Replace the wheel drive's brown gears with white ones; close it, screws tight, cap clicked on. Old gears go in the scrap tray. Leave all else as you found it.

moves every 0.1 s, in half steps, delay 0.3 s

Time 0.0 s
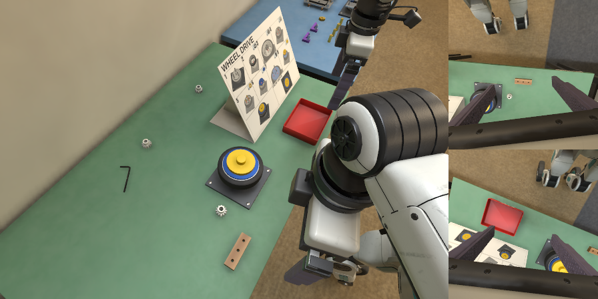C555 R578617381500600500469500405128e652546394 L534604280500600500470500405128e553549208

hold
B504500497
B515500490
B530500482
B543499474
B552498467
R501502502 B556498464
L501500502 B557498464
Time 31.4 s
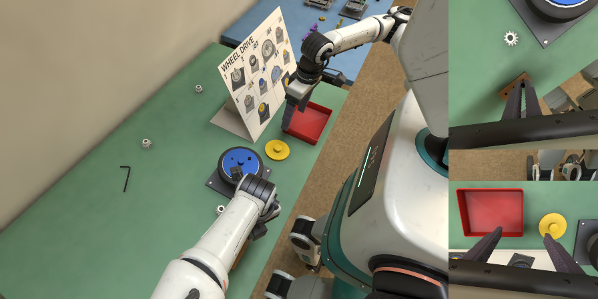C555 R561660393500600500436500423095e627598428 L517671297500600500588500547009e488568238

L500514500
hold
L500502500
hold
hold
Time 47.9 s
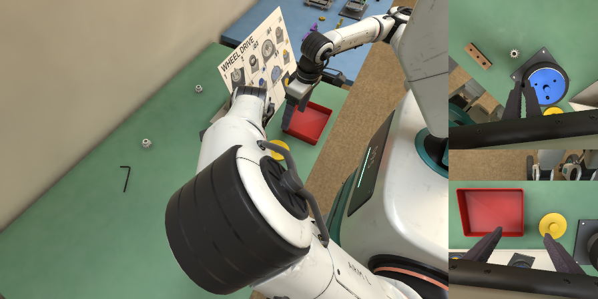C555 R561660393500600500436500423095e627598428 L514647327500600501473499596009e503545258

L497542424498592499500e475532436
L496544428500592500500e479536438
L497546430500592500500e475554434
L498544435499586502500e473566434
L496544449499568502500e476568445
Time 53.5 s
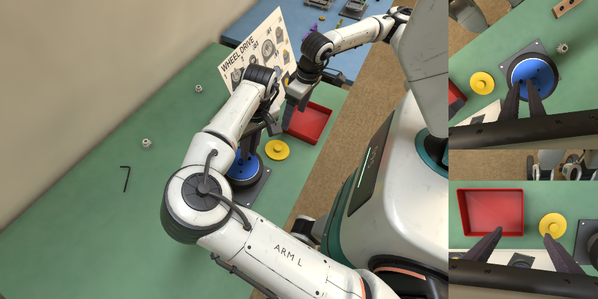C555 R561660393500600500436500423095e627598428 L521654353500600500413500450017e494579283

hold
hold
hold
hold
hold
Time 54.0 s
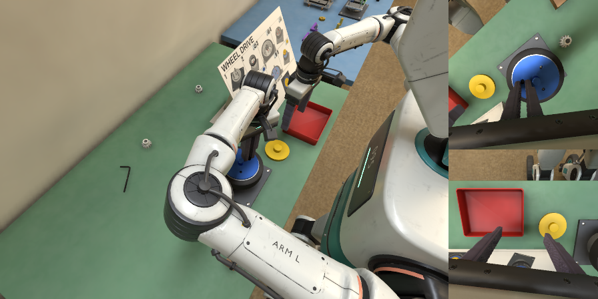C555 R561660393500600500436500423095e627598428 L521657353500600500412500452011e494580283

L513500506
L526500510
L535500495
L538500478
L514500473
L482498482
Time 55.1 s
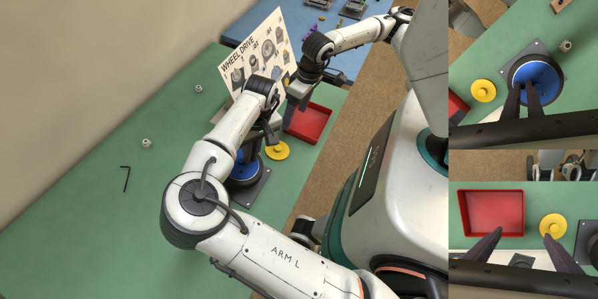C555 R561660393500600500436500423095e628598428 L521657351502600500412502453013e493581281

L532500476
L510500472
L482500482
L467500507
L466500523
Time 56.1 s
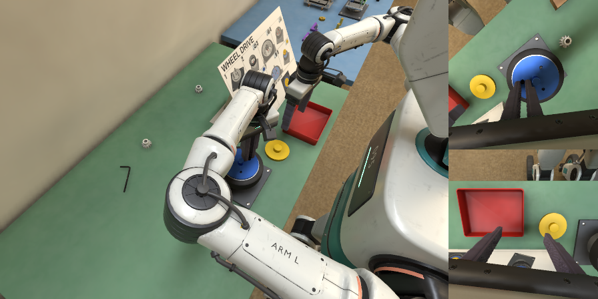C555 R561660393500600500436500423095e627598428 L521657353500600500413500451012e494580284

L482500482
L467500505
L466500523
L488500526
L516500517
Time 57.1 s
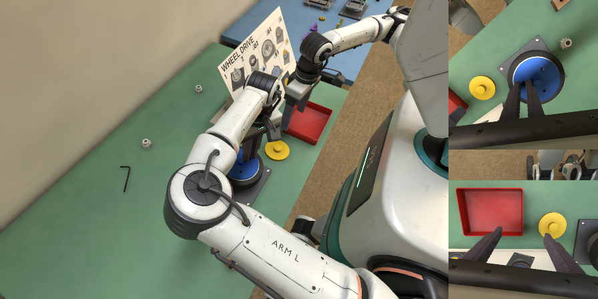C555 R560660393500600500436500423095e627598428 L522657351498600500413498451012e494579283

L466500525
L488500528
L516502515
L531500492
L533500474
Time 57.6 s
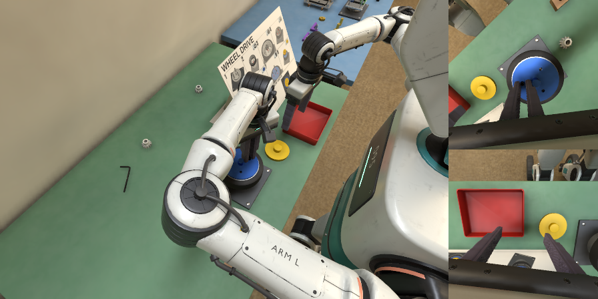C555 R561660393500600500436500423095e627597428 L521657353501600500412501452011e494581283

L510498474
L482498484
L467500507
L464502523
L480502519
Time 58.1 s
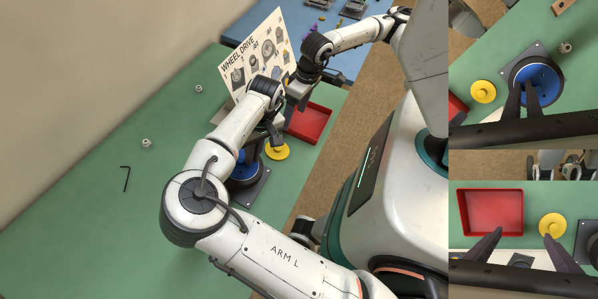C555 R561660393500600500436500423095e627598428 L523657349500600501412501452012e492580280

L495502509
L501502502
L500500500
hold
hold
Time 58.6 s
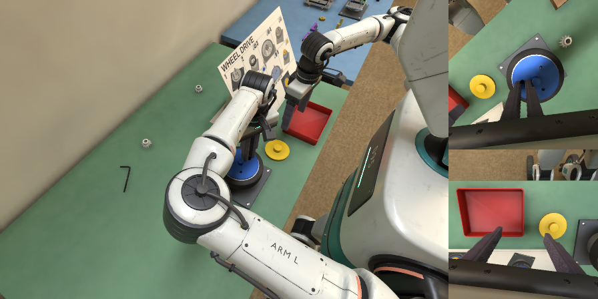C555 R561660393500600500436500423095e627597428 L521657353501600500412501452011e494581283

L511500505
L521500508
L527500493e504488501
L530500475
L510500474
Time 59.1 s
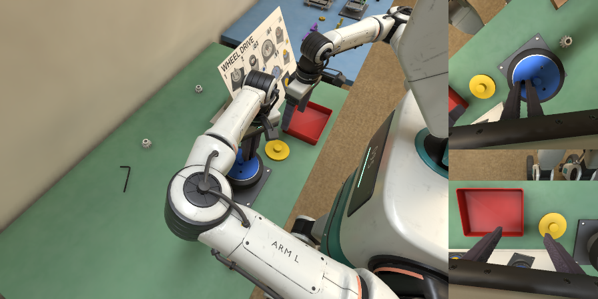C555 R560660393500600500436500423095e627597428 L521657353499600500413499451013e494580284

L482500482
L467500505
L466500523
L488500526
L516502515
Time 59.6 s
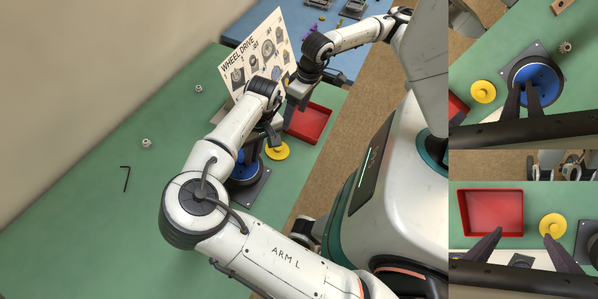C555 R561660393500600500436500423095e628598428 L522657350501600501412502453013e493580280

L531500492
L533500474
L510500474
L482500482
L467500505
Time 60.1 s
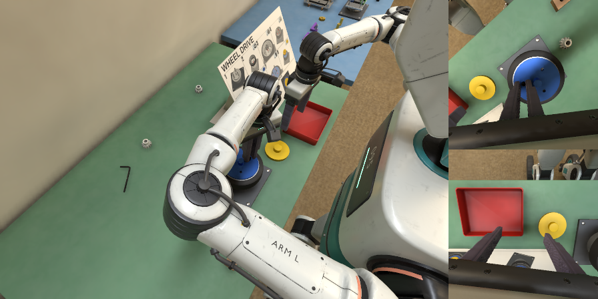C555 R560660393500600500436500423095e627598428 L523657350498600500413499451012e494579282

L466500523
L488500528
L516500517
L531500494
L533500474
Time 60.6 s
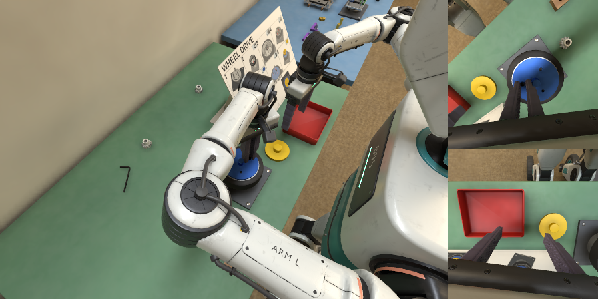C555 R561660393500600500436500423095e627598428 L521657353501600500412501452011e494581283

L510500474
L482500484
L467500505
L464500523
L477500520
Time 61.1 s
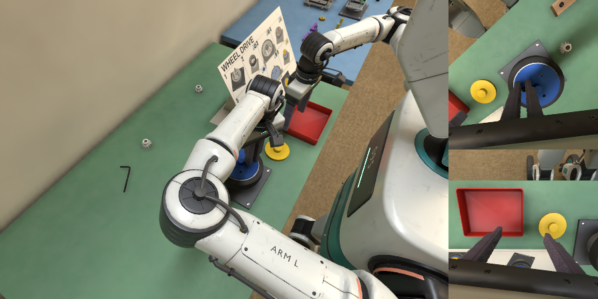C555 R561660393500600500436500423095e627598428 L523657349500600501412501452012e492580280

L495500509
L501500502
hold
hold
L509500505
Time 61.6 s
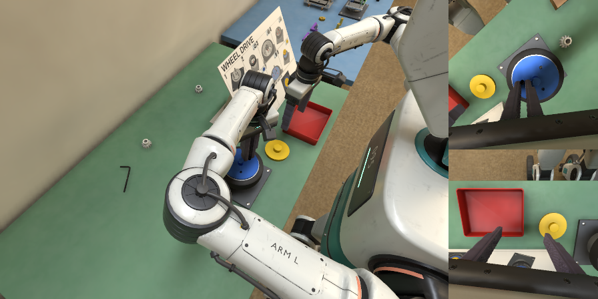C555 R561660393500600500436500423095e627598428 L521657353501600500412501452011e494581283

L521500506
L528500491e503492503
L532500476e497486489
L521500479e492494483
L502500492
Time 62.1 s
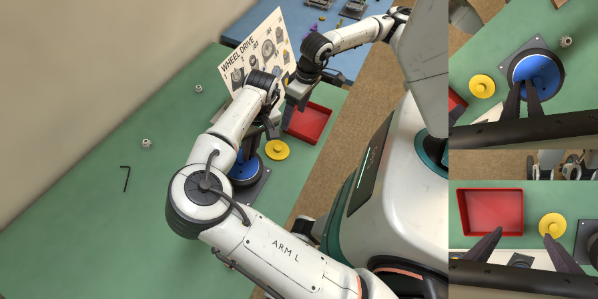C555 R560660393500600500436500423095e627598428 L522657352498600500413498451013e494580284

L493498504
L490496512
L495496509
hold
L500500500
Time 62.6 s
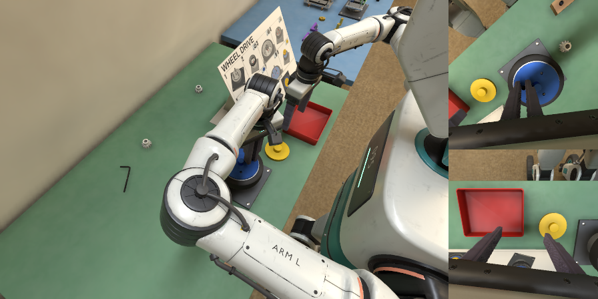C555 R561660393500600500436500423095e627598428 L522657351500600500412500452011e493579282

L498500499500500500489
hold
hold
hold
hold
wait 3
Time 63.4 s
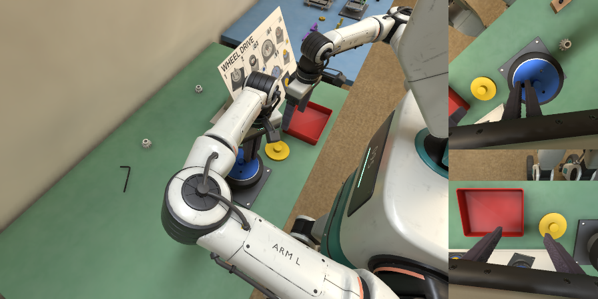C555 R561660393500600500436500423095e627598428 L522656351500600500412500452008e494579282

L498500499500454500500
L498500499500408500500
L498500499500394500500
L498500499500392500500
L498500499498390499500e508478502
L498498499498390499500
L498498499499392502500
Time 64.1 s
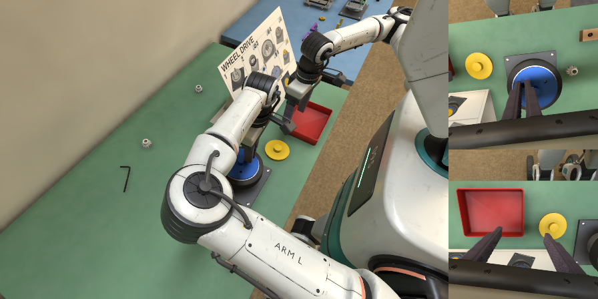C555 R561660393500600500436500423095e627598428 L522656351500600501469501405008e494577282

L498498499499392502500
L498498499499392502500
L498498499499392502500e512472501
L498498499500392500500
L498498499500390500500
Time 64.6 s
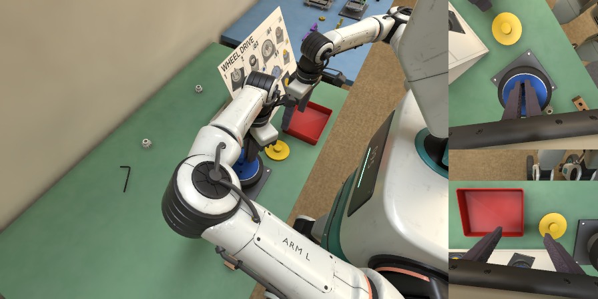C555 R561660393500600500436500423095e627598428 L522656351500600500567500426008e496572282

L498496499499390502500
L498496499499392502500e519468506
L500496500499392502500
L500498500499392502500
L500500500500392500500
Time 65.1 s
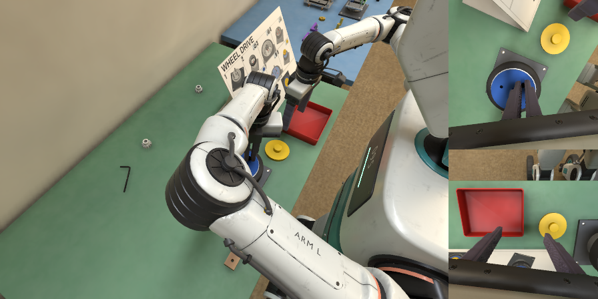C555 R561660393500600500436500423095e627598428 L522656351501600500598499520008e500564283

L500500500500392500500
L498498499500394500500e527468508
L500498500500400500500
L500500500500438500500
L500500500
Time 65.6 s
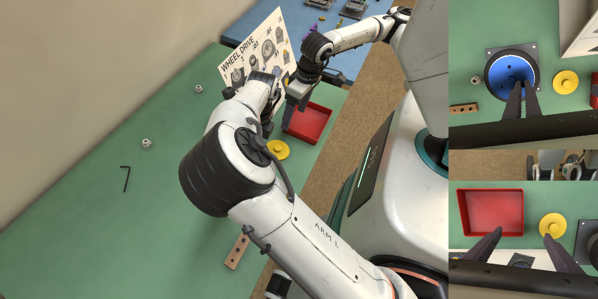C555 R561660393500600500436500423095e627598428 L522656351500600500532500595008e506557285

L500500500500498500500
hold
L500498500
L500490500
L501480498500502500500
L498468485500512500500
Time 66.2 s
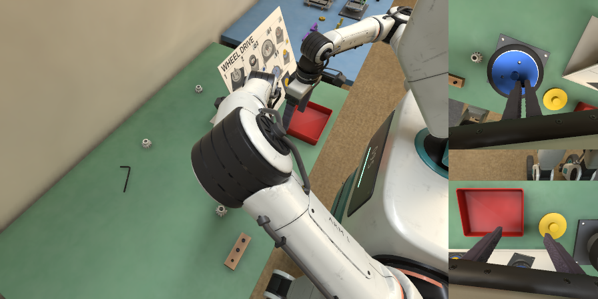C555 R561660393500600500436500423095e627598428 L522656351500600500505500600008e508554285

L495464467500528500500
L488472442498552499500
L484486420498572499500
L483494410500578500500
L482498405498578499500
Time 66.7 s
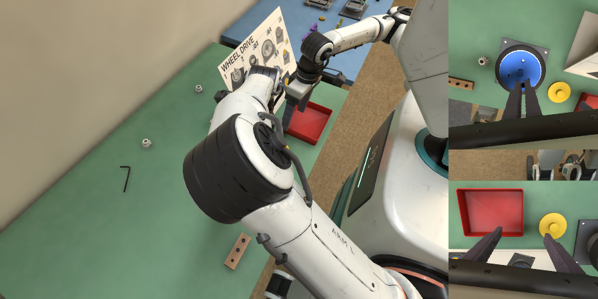C555 R561660393500600500436500423095e627598428 L520648344500600500528500596008e505551276

L482506405498578499500
L482516405498580499500
L483528408498580501500e477528414
L484538412498580501500e482532420
L483542414498580499500e486538419
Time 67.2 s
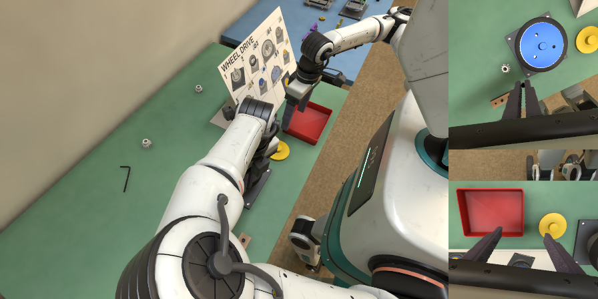C555 R561660393500600500436500423095e627598428 L515649318500600501587500550008e494555250

L483542416498578499500
L485544416498580499500
L485544423498578501500
L488544440499558502500
L493540460500538500500e502546457
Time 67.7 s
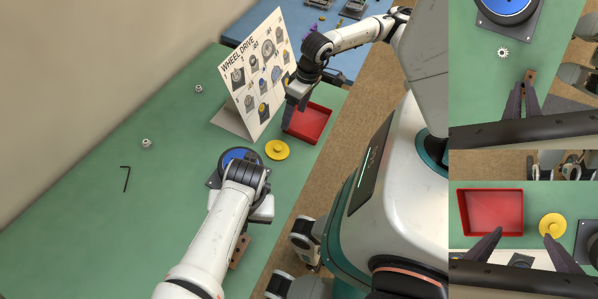C555 R561660393500600500436500423095e627598428 L511660294500600500597500475008e491567226

L497524480498518499500e498532479
hold
hold
L499498502500500500500
L500500500
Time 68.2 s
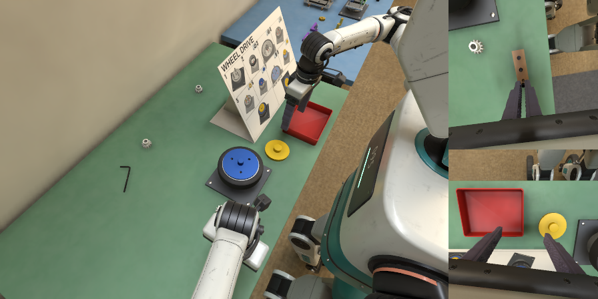C555 R561660393500600500436500423095e627598428 L509668284500600500584500446008e492576215

L500510500
L500526500
L500530500
L500522500
L500516500e496518499
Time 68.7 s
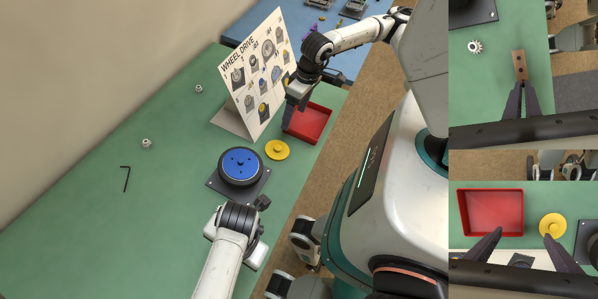C555 R561660393500600500436500423095e627598428 L509671284500600500584500446008e491577216

L500514500e496524499
L500512500e497518497
hold
hold
hold
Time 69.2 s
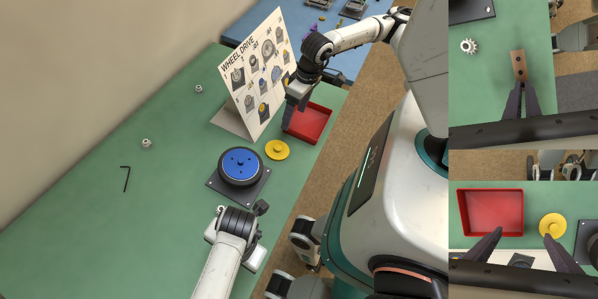C555 R561660393500600500436500423095e627598428 L509676284500600500584500446008e490582216

L500500500500500500510
L500500500500500500509
hold
hold
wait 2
L500492500
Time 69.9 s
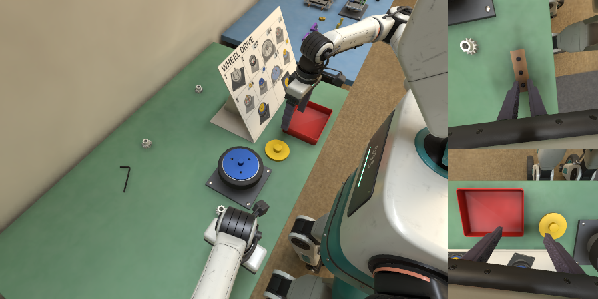C555 R561660393500600500436500423095e627598428 L509676284500600500584500446017e490582216

L500480500
L500462513500500500521
L503444532
L505440554
L506446573
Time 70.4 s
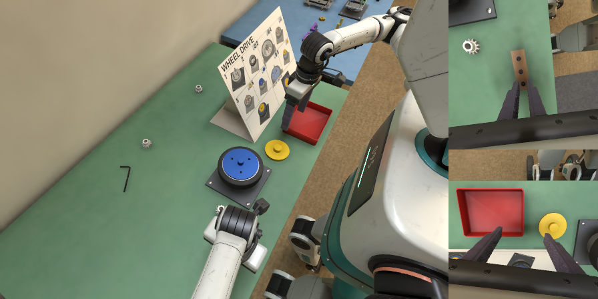C555 R561660393500600500436500423095e627598428 L509671285500600500584500446017e490580216

L509452584e489460586
L508454586e496462586
L508456588e501470584
L510462588e505478585
L509472592e506484585
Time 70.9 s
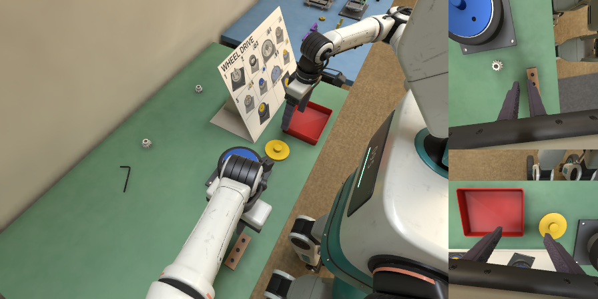C555 R561660393500600500436500423095e627598428 L511656305500600500584500446030e488570236

L508482594
L509492596
L511496597
L508498588
L506500573
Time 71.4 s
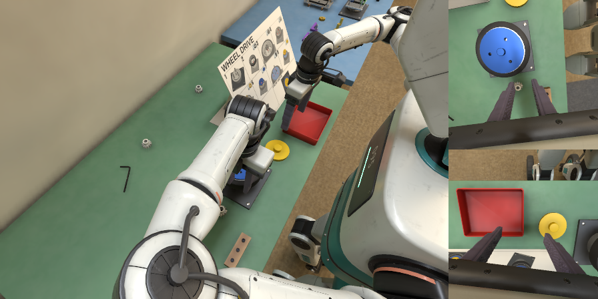C555 R561660393500600500436500423095e627597428 L513649331500600499584499446038e490566262

L504500549
L500502521
hold
L498500499
hold
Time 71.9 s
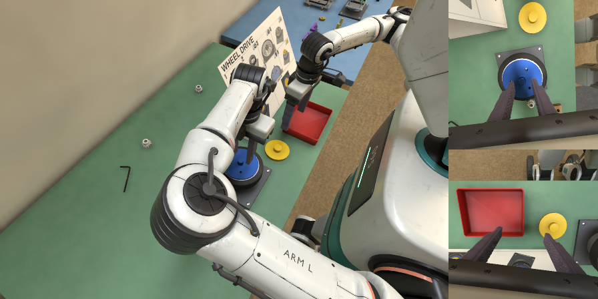C555 R561660393500600500436500423095e627597428 L515649348500600499584499446038e494568277

L498508499
L498522499
L498532499
L500538500
L502530501
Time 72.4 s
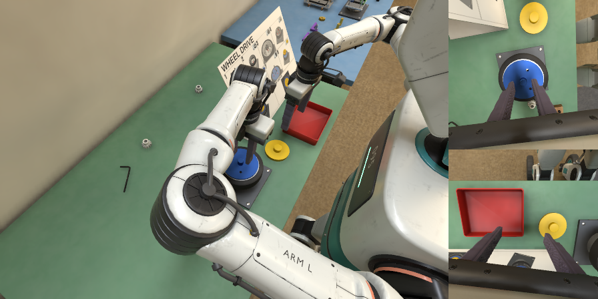C555 R561660393500600500436500423095e627597428 L515651347500600500584500446038e494570277

L500514500
hold
hold
L500500500500500500462
hold
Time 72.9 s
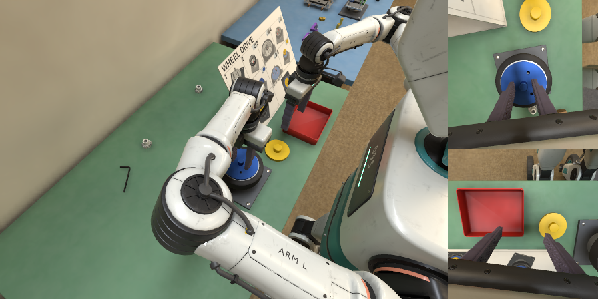C555 R561660393500600500436500423095e627597428 L515657347500600500584500446038e493572278

hold
hold
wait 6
L500488500
L497476497
L470476481e494482471
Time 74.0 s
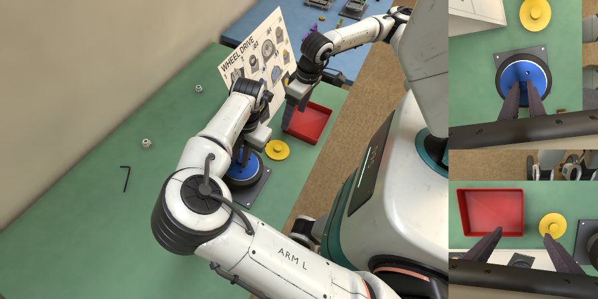C555 R561660393500600500436500423095e627597428 L515657347500600500584500446017e493572278

L442482462
L425490451
L416498446
L414506446
L414514446
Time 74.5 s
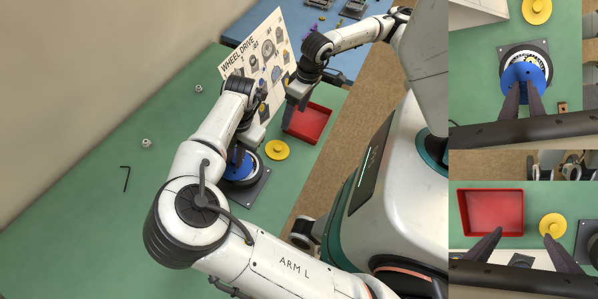C555 R561660393500600500436500423095e627598428 L506653342500600500584500446017e490570268

L418528447
L424544453
L435562460
L447574466e492532479
L467574478
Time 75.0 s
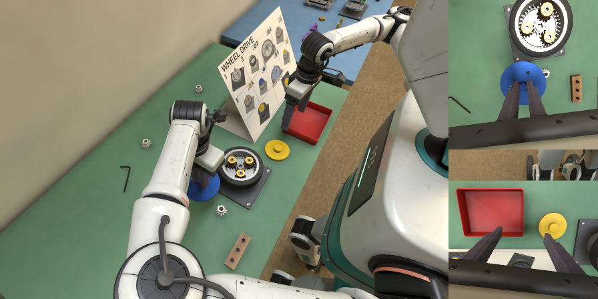C555 R561660393500600500436500423095e627597428 L483657327501600500584500446017e485576252

L486564492
L494546498
L500530500
L500514500
hold
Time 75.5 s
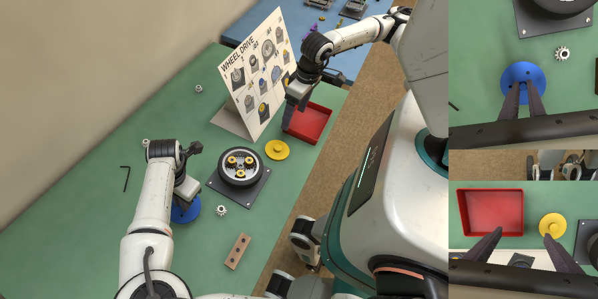C555 R561660393500600500436500423095e627598428 L473676320500600500584500446017e483585250

hold
hold
hold
L502500501500500500521
hold
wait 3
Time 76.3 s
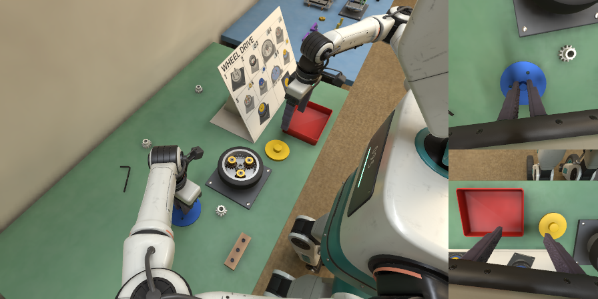C555 R561660393500600500436500423095e627598428 L473679320500600500584500446017e483586251

hold
L500490500
L500472500
L505452504500508500491
L513438512500524500500
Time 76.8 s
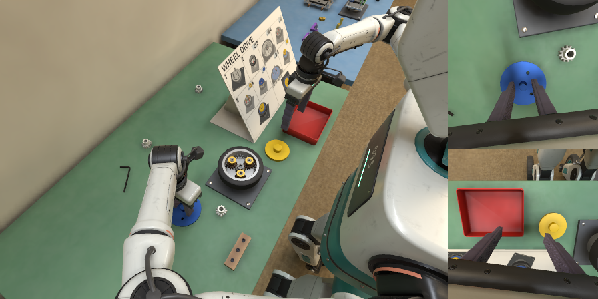C555 R561660393500600500436500423095e627598428 L473678321500600500584500446038e483586250

L528436525500542500500
L544442536500562500500
L556450545500576500500e510472538
L560456551500578500500e511476547
L564466552500578500500
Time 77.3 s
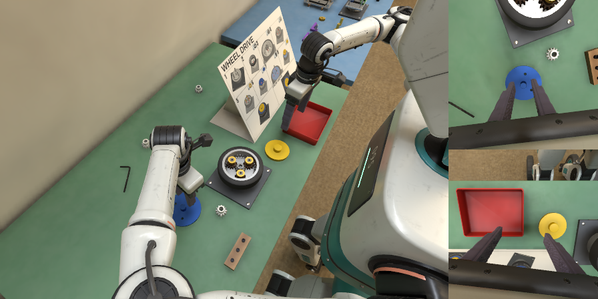C555 R561660393500600500436500423095e627598428 L479663326500600500563500422029e484579252

L569480556500578500500
L571492558498578499500
L572498561498578499500
L565500554500570500500
L554502543502558499500
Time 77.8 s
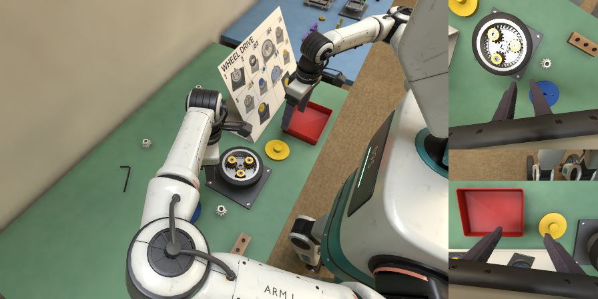C555 R561660393500600500436500423095e627597428 L497655341500600500491500400029e488576267

L535502529502538499500
L515500513500516500500
L503500503
hold
hold
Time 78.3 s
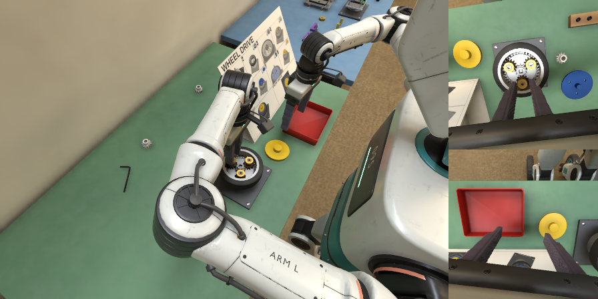C555 R561660393500600500436500423095e627597428 L510655351500600500448500414029e492578278

L498512499
L500522500
L500526500
L500526500
L500516500
hold
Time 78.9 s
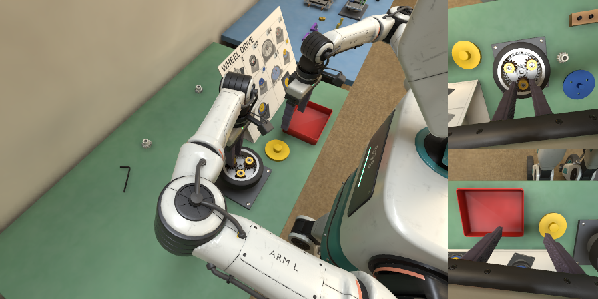C555 R561660393500600500436500423095e627597428 L510658351500600500448500414029e492580279

hold
L500500500500500500471
hold
hold
hold
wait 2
